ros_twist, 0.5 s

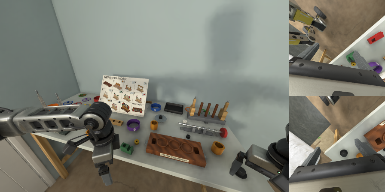R 350 -271 106, 0 0 -100, 50 87 0, 110. L 300 200 107, 0 0 -100, 87 50 0, 110. Base. Camera 129 24 476, 87 23 -44, 26 -97 0

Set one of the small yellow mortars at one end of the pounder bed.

right_twist: {linear: {x: 0.000, y: 0.000, z: 0.000}, angular: {x: 0.00, y: 0.00, z: 0.00}}
right_gripper: {position: 0.110}
left_twist: {linear: {x: 0.000, y: 0.000, z: 0.000}, angular: {x: 0.00, y: 0.00, z: 0.00}}
left_gripper: {position: 0.110}
cmd_vel: {linear: {x: 0.240, y: 0.000}, angular: {z: 0.008}}
